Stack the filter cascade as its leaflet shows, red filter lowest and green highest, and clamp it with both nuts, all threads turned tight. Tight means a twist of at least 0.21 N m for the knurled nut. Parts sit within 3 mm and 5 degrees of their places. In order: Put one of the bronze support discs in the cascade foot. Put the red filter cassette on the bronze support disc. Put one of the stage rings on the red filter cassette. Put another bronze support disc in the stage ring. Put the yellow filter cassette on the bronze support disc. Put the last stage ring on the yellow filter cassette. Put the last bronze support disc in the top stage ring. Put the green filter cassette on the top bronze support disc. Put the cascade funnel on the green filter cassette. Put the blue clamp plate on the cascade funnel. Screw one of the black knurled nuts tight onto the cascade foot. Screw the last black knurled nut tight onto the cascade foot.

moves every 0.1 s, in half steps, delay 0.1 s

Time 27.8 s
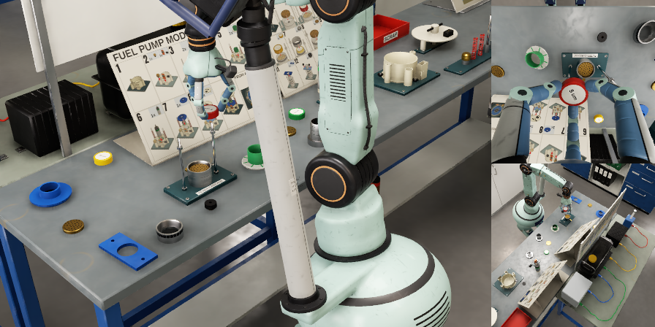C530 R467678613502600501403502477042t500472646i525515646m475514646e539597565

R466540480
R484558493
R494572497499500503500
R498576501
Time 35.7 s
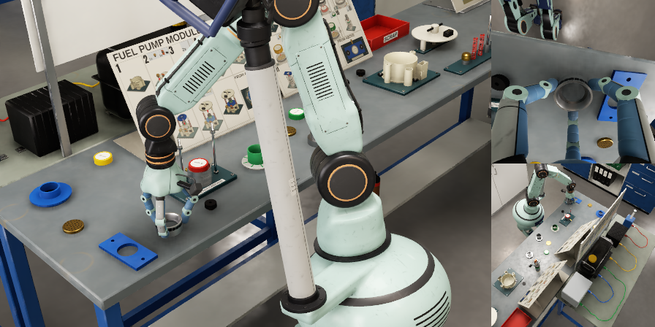C530 R446716559500600500408500461053t500465646i530517646m470517646e515601572

R503406505500502500500
R504400511500506500500
R506398522501506497500
R509404536501506497500
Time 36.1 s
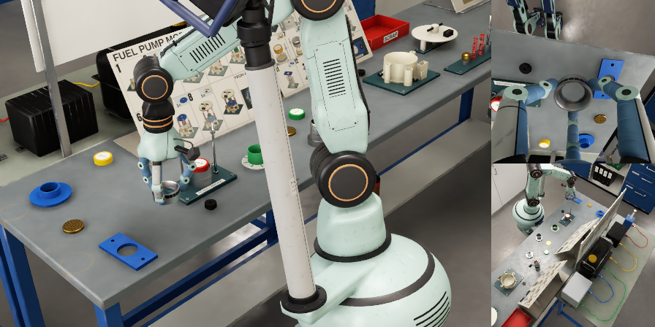C530 R447695561499600500407499463053t500465646i530517646m470517646e526599574

R513416552500508500500
R519430567500508500500
R524452583502508499500
R525472594502508499500
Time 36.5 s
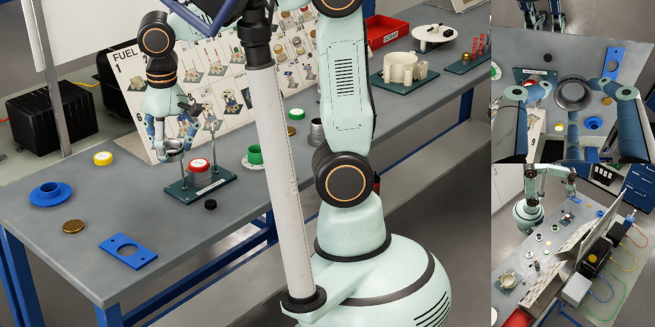C530 R450678574499600500405499468053t500465646i530517646m470517646e536598574

R527488597502508499500
R527500597502508499500
R526510595502506499500
R525518589502506499500
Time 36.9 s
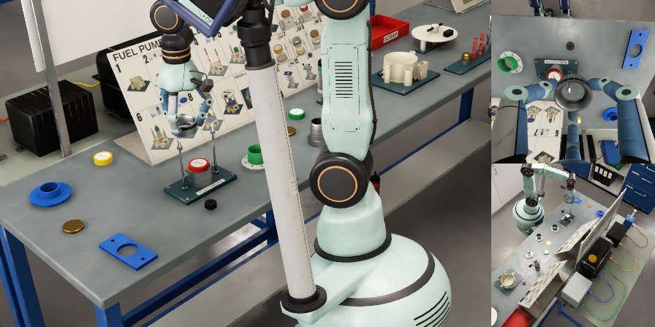C530 R456675593500600499404499473053t500465646i530517646m470517646e540598570

R519528570
R513540548503504498500
R507554524
R502566508
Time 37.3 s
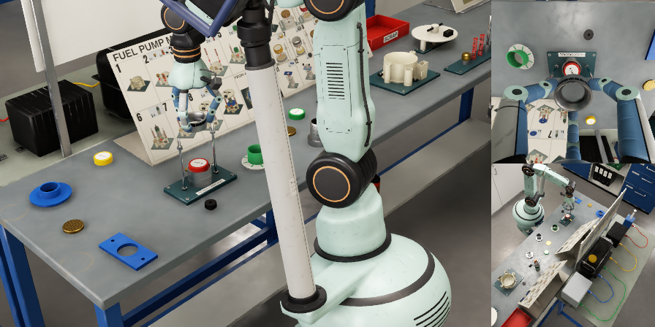C530 R461683609500600500403500477053t500465646i530517646m470517646e536598569

R500572500
R500568500
R500556500
R500538500
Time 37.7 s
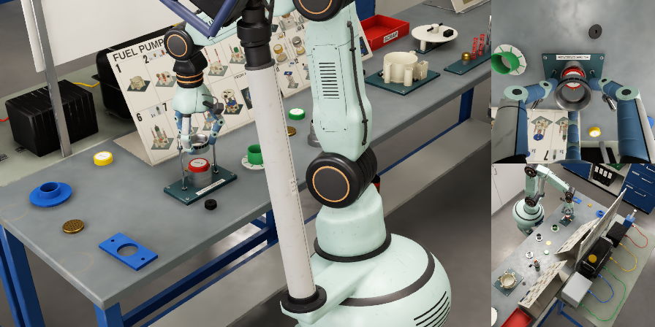C530 R461698609501600500403501477053t500465646i530517646m470517646e531598571

R500518500
hold
R500500500
hold
R500500500
R500510500
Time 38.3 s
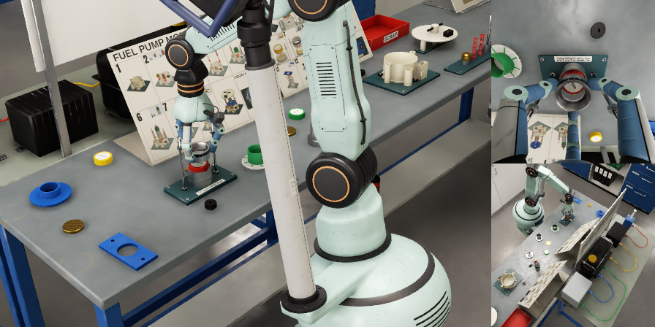C530 R461702609501600500403501477053t500465646i530517646m470517646e529599572

R502520499499500503500
R502520499
R500514500
R500512500
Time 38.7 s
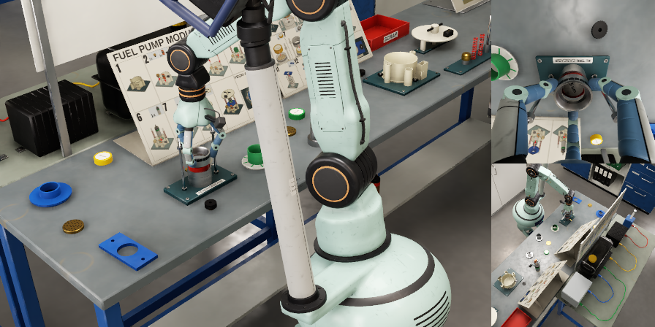C530 R461705609499600500403499477053t500465646i530517646m470517646e528599573

R500512500
hold
R500502500
hold
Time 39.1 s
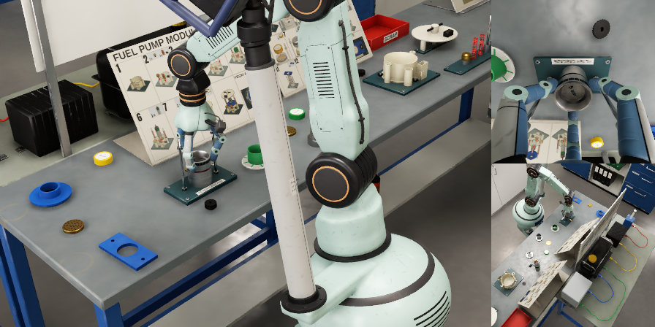C530 R461708609499600500403499477053t500466646i530517646m470517646e527599573

Ri491493497m509493497
Rt500506499i493495498m507495498
Rt500502499i498498499m502498499
Rt500499500i501501500m499501500
Rt500497500i503502500m497502500
Rt500497500i503502500m497502500
hold
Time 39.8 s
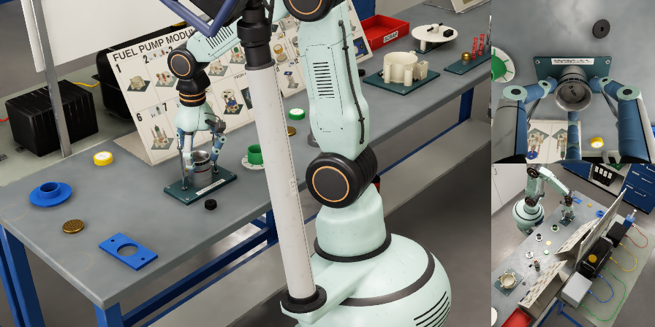C530 R461708609499600500403499477057t500464646i531518646m468518646e527599573

Rt500498500
Ri501501500m499501500
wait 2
R500496500
R500480500
R502458499
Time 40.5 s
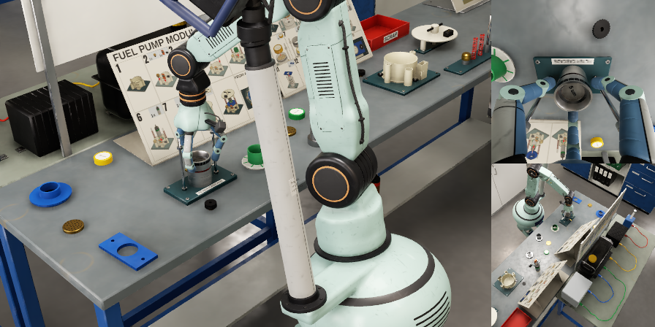C530 R461708609499600500403499477063t500461646i534520646m466519646e527599573

R502436499
R500418500
R500418500
R497424499
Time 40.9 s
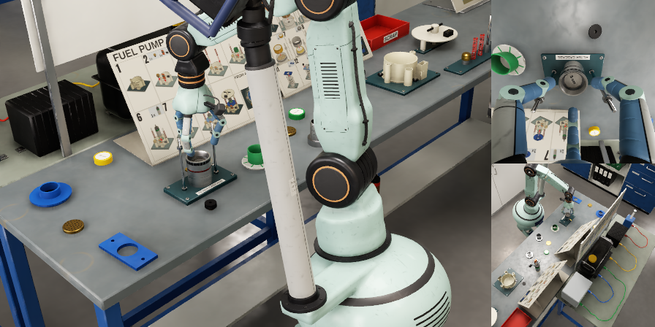C530 R461694609499600500403499477063t500461646i534520646m466519646e533598570

R484440493
R470458483
R445470471
R425478460
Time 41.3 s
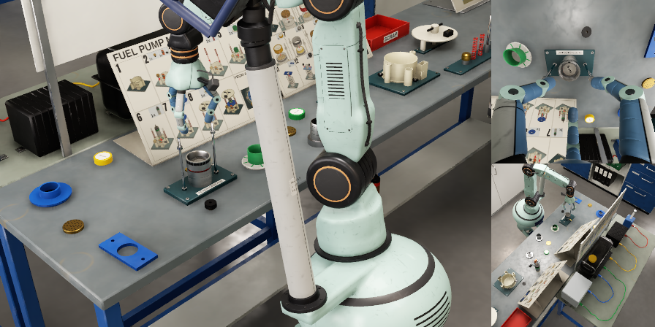C530 R458680607499600500403499477063t500461646i534520646m466519646e535598569

R412488453
R405492450
R404496448
R402500448
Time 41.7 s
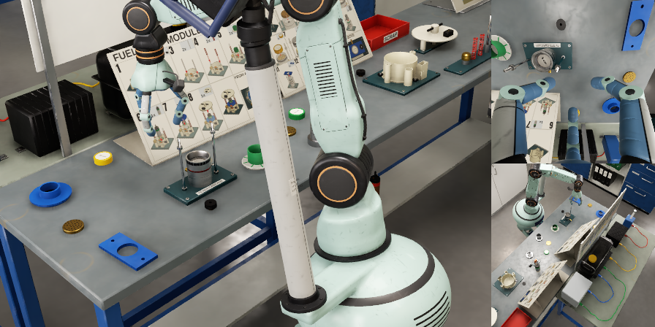C530 R439677597500600501403500477063t500461646i534520646m466519646e523600575

R404502448
R404502448
R404510448
R405524450
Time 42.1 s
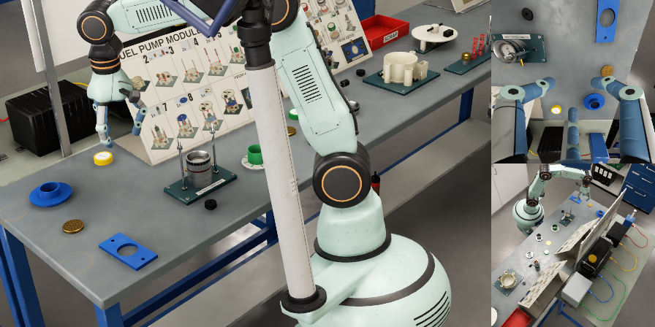C530 R420677587500600501403500477063t500461646i534520646m466519646e505605575

R412544453
R422560459
R438576468
R455590477
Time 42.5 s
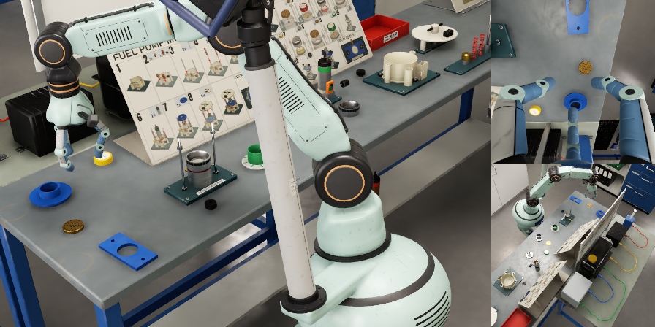C530 R398686575500600501403500477063t500461646i534520646m466519646e486615573

R472590486
R484578493
R492560498
R498542501
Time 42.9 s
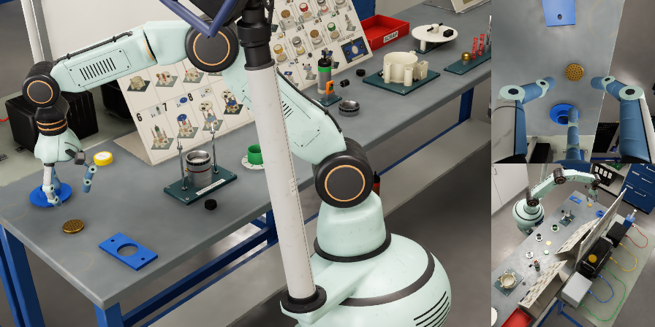C530 R391705571500600500403500477063t500461646i534520646m466519646e477622571

R501522502
hold
R500500500
hold
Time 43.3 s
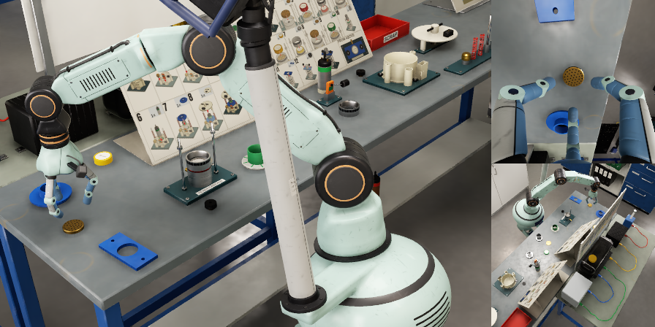C530 R391710571499600500403499477063t500461646i534520646m466519646e476623572

R500504500
R501520497
R503542496499500498500
R503552496
R501552497
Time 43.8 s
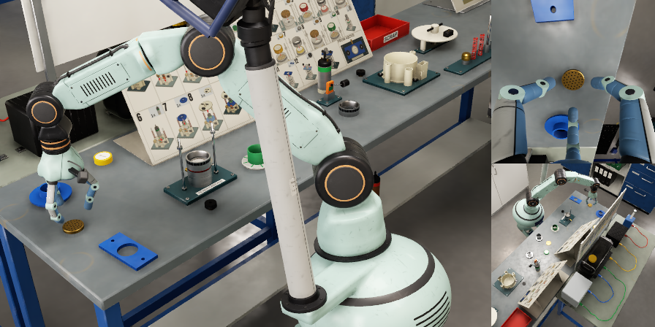C530 R391715571500600500403500477063t500461646i534520646m466519646e475624572

R502538499
R500524500
R500512500
R500504500
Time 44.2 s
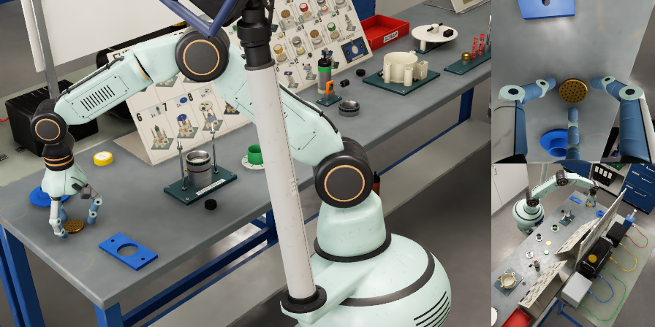C530 R392724571500600500403500477063t500461646i534520646m466519646e472626572

hold
hold
R500502500t500511500i490494500m510495500
R500504500
Rt500511500i490494500m510494500
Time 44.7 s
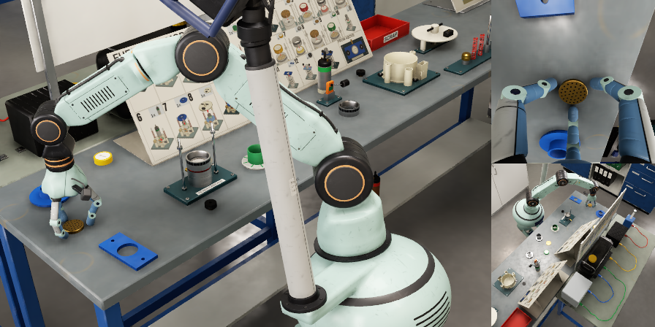C530 R391724571500600500403500477053t500466646i530518646m470518646e472626572

Rt500501500i499499500m501499500
Rt500510497i488493495m512493495
Rt500520491i476486487m525486487
Rt500527487i468482480m532481480
Rt500522490i474485485m526484485
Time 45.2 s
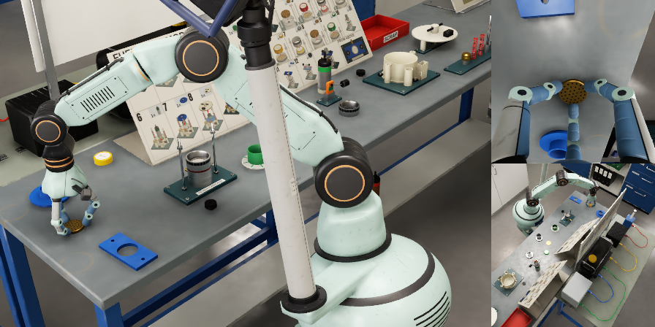C530 R391724571500600500403500477036t500473645i522513644m478514644e472626572

Rt500513495i480489490m520488490
Rt500514494i479488489m521487489
Rt500515493i478488488m522487488
Rt500516492i477488487m523487487
Rt500517492i476487486m524486486
hold
R502506499t500518491i475486485m526485485
R502490499t500519491i474486484m527485484
R502468499t500520490i473485483m527484483
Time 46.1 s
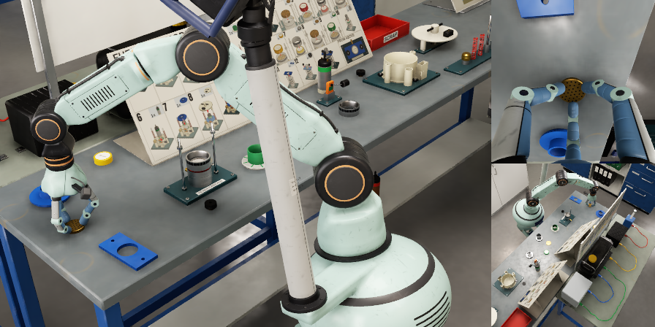C530 R391723571500600500403500477032t500477644i521511644m479512644e473626572

R500438500
R501418502
R506406503
R513400507
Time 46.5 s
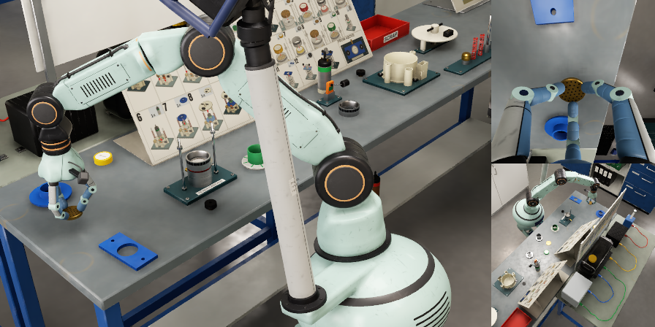C530 R392711571500600500403500477032t500477644i521511644m479512645e476623572

R523402512
R533404518
R547416526
R561428535
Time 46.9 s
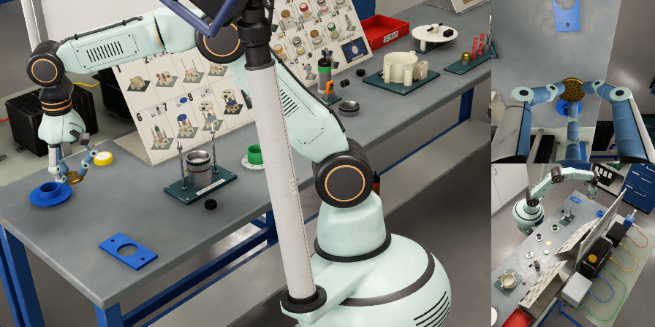C530 R396690573500600500403500477032t500477644i521511644m479512645e484616572

R574448541
R581464546
R588480549
R590492550
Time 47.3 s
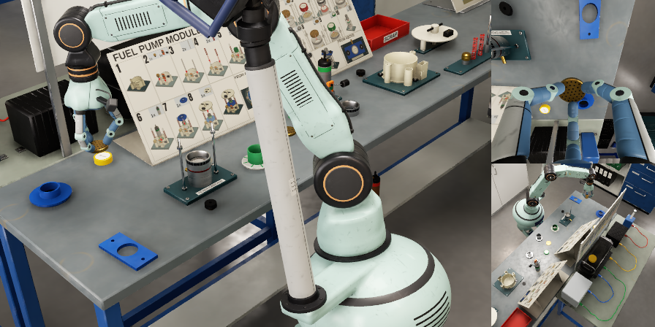C530 R412677582499600500403499477032t500477644i521511644m479512645e500607575

R590496550
R593500551
R593502551
R592504549
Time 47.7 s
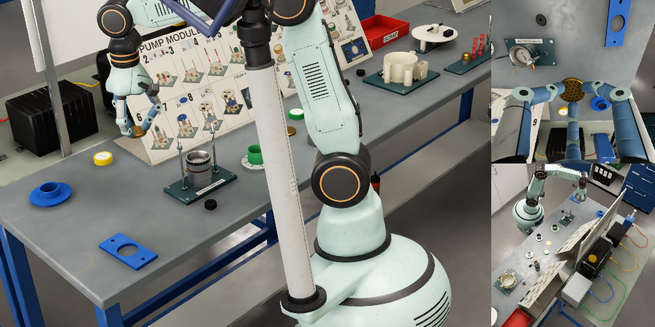C530 R432676593499600499403499477032t500477644i521511644m479512645e518601575

R589508548
R584512547
R572518542
R558526534
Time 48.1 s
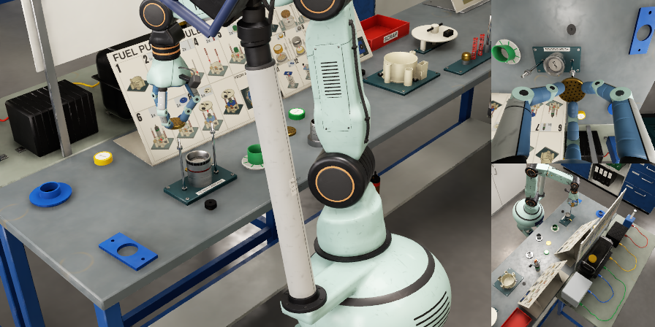C530 R452678603499600499403499477032t500477644i521511644m478512645e532598571

R535538522
R518548511
R505558504
R500562500
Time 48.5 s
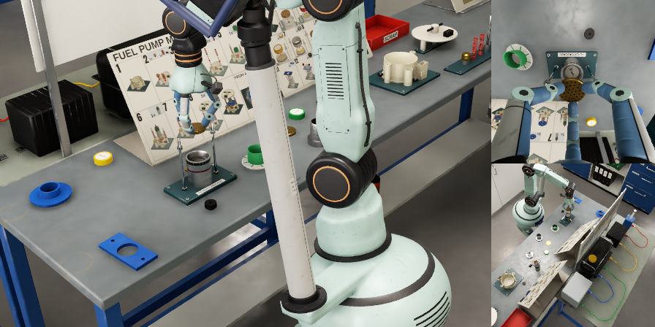C530 R461686609500600499403500477032t500477644i521511644m478512645e535598569

R499554498
R500538500
R500520500
hold
